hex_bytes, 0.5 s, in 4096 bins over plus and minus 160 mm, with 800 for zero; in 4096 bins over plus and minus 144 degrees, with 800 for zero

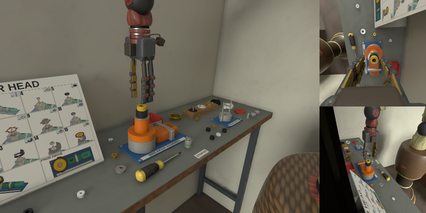R -58 200 627, 1 100 0, -68 0 74, 54. Camera 411, 1 36 93, 100 -3 0

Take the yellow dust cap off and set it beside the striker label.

7FF80282C80080080096B
